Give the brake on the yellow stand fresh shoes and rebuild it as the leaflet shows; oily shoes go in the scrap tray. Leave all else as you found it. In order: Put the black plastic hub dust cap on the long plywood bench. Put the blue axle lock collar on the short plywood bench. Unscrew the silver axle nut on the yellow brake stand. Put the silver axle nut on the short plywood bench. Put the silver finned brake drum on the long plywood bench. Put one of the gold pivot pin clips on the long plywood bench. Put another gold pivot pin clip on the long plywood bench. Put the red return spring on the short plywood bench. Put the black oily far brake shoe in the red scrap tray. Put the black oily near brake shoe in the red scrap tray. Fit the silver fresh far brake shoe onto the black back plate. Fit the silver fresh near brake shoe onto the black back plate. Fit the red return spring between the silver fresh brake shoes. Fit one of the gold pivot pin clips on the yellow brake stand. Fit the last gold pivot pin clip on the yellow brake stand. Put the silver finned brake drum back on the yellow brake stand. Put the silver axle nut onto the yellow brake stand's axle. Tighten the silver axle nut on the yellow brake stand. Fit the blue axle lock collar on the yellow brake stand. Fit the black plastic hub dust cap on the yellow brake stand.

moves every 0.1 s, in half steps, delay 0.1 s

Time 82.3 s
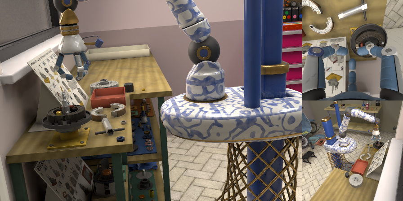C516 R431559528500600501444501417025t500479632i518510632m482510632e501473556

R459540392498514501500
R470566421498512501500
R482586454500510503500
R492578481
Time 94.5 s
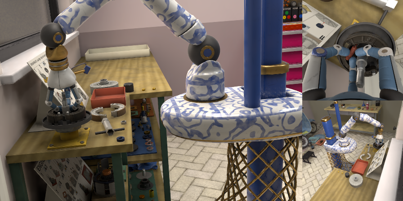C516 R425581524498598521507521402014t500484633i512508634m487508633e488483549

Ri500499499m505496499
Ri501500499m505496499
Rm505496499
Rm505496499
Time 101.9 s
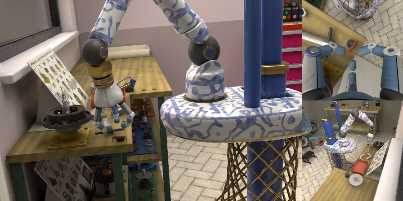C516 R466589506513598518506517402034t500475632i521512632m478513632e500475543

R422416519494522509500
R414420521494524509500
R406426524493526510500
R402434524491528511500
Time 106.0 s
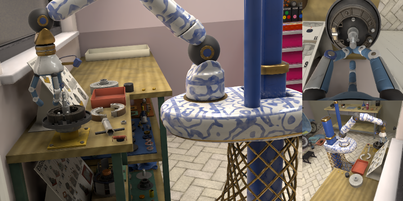C516 R417572517500600500460500409023t500492647i508504647m464521647e487484550

R501524502
R501532502
R500536500
R500532500
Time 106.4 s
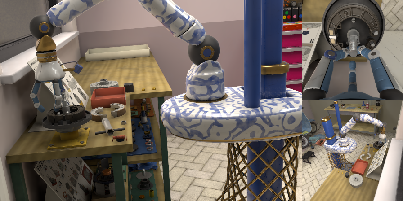C516 R417579517500600500459500409023t500492647i508504647m464521647e485485550

R500522500
R501510502
R500504500
hold
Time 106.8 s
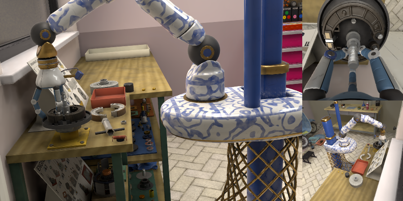C516 R417582517500600500460500409023t500492647i508504647m464521647e484486550

R500500500
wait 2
R494500499t500504500i496498500m505497500
R492500499
R494500499m505497500
Rm505497500
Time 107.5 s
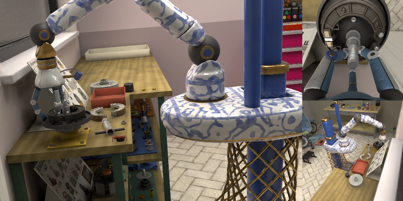C516 R416582517500600500459500409018t500494647i507505648m468518647e483487550

Rm505497500
Rm505497500
Rm505497500
Rm501499499
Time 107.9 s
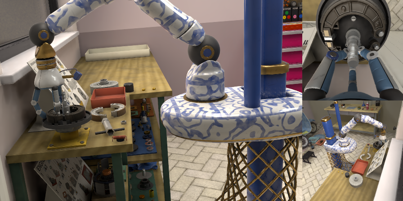C516 R416582517500600500459500409014t500494648i507505648m473515647e483487550

Rt500512494i485490490m513493495
Rt500521487i474484479m525486487
Rt500527480i467480469m533481480
Rt500526481
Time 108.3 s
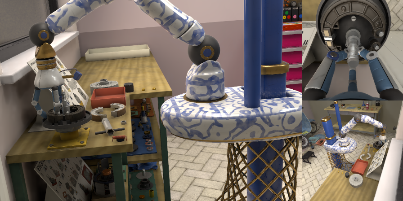C516 R416582517500600500459500409010t500496646i505505647m476514646e483487550

R500498500
R500496500
R500494500
R500490500
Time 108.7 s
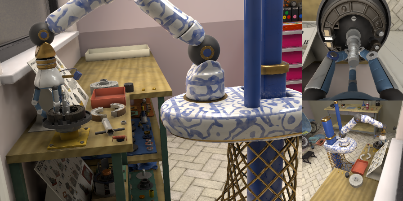C516 R416582517500600500460500409009t500497646i504505647m476514646e484487550

R500486500
R500484500
R500482500
R500478500
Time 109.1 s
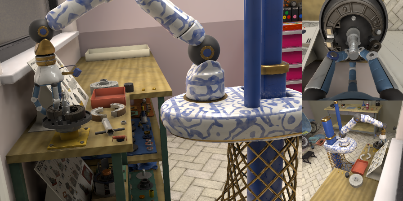C516 R416578517500600500460500409009t500497646i504505647m476514646e485486550

R500476500
R500474500
R500476500
R500484500
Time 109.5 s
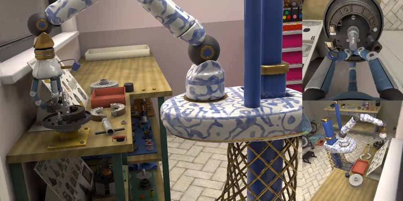C516 R416573517500600500460500409009t500497646i504505647m476514646e486485550

hold
hold
hold
R502472503500504500500
R504442509500510500500
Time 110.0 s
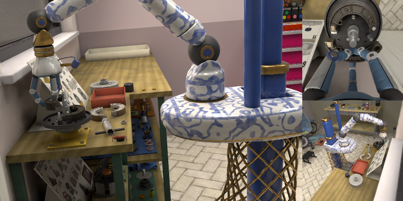C516 R416572517500600500459500409009t500497646i504505647m476514646e487484550

R512422531500522500500
R519420558500534500500
R530440589500542500500
R539466608500546500500
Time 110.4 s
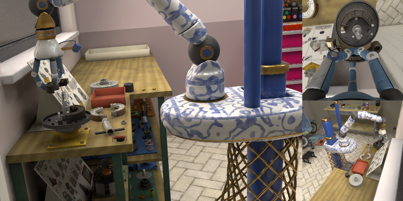C516 R419557526500600500442500418009t500497646i504506647m476514646e496476554

R542490616500550500500
R540506617500554500500
R540518617502558499500
R540526614500558497500m531483481
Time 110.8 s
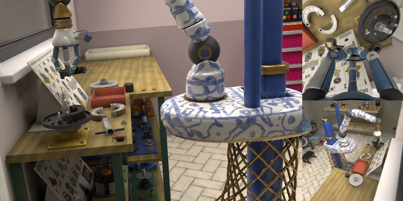C516 R428556551499600500416499446009t500497646i504506647m476514646e507470561

R539532612502558499500
R540536614500558500500
R540540609500556500500i470478470
R539546608502554499500
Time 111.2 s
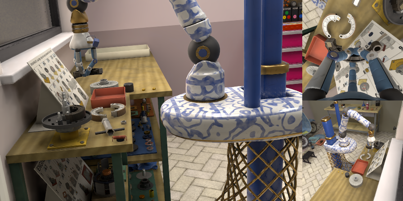C516 R437563575500600499401499487009t500497646i504506647m476514646e511469565

R537552606502552499500
R536556605502548499500
R533558597501542502500
R530558582501534502500
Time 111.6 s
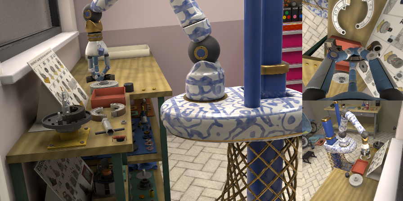C516 R445575598500600499403500525009t500497646i504506647m476514646e508471572

R521552556502524499500
R511542532502514499500
R505524514
hold
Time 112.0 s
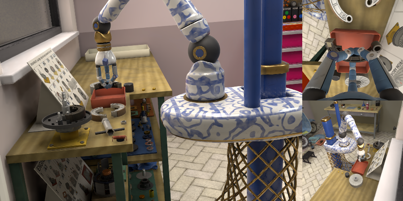C516 R448585609500600500408500540009t500497646i504506647m476514646e504474576

hold
hold
hold
R492530499
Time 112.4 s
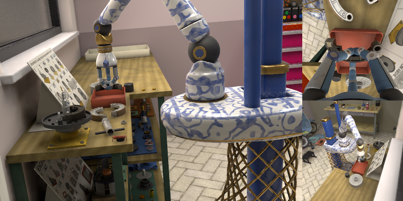C516 R449586609500600500408500540009t500497646i504506647m476514646e504474576

R486560498
R489570498
R497556500
R502534499
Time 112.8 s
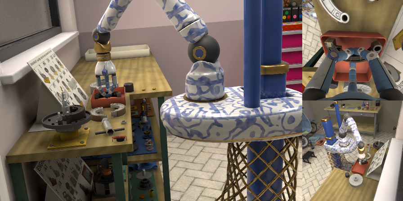C516 R447597609500600500408500540009t500497646i504506647m476514646e497479579

hold
hold
R500498500
hold
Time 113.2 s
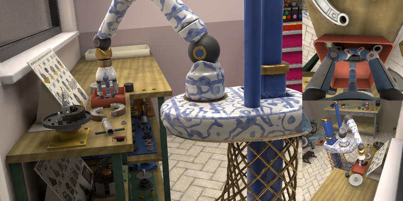C516 R447600609500600500408500540009t500497646i504506647m476514646e496480580

R500504500
R500508500500498500500
R500508500
R500500500500500500500t500524483
hold
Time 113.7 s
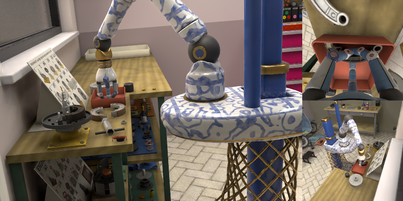C516 R447601609500600500408500539009t500497645i504506647m476514645e496480580

hold
Ri470477470
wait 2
Rt500521486i473479475m527485485
Rt500495501i499500500m491505500
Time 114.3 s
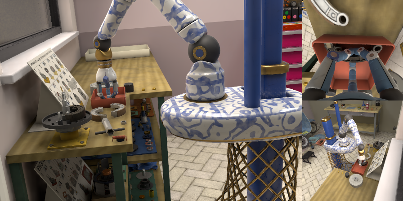C516 R447601609500600500408500539009t500497646i504505647m476514645e496480580

Rm491505499
Ri499500500
Rm491506499
Ri498499499m492505500
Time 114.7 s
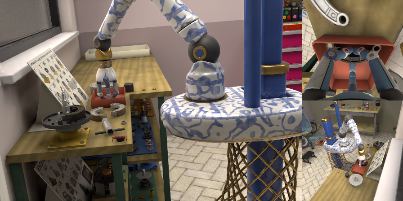C516 R447601609500600500408500539019t500492647i504506648m467519644e496480580

Ri498499498m496503501
Ri497499498m499500501
Ri500499499m501499501
Ri502499500m501499501
hold
Ri502499500m501500501
hold
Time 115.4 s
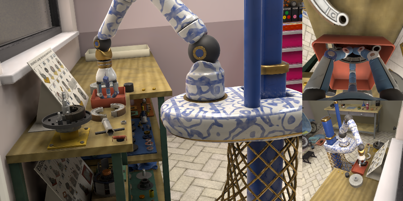C516 R447601609500600500408500539023t500492647i506505647m464521646e496480580

R500494500
R500472500
R499446496500502500500
R498426470500516500500
R492420441500532500500
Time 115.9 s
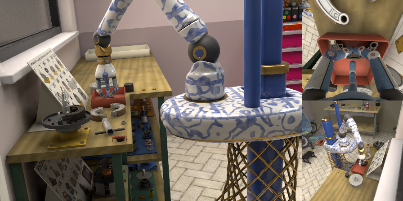C516 R447593608500600500409500541023t500492647i506505647m464521646e501476576

R487430413500542500500
R484442396500550500500
R484454386499558498500
R484460386499562498500
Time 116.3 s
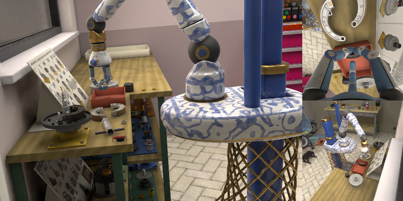C516 R444579588500600501427499568023t500492647i506505647m464521646e508470564

R482464382498566501500
R483470381498566501500
R484474379498568501500
R481478378500568500500
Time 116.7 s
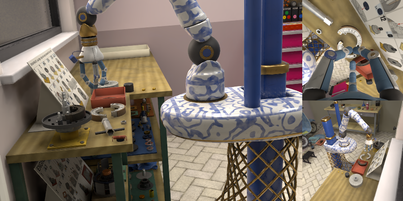C516 R440572563500600500468500595023t500492647i506505647m464521646e511468555

R482482380500564500500
R482488380498560501500
R482498380498556501500
R483510384498552501500
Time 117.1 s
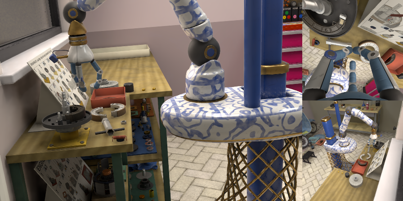C516 R436568536500600501514499599023t500492647i506505647m464521646e508471545

R488534408498540501500
R493556439498528501500
R496560471498514501500
R499548491
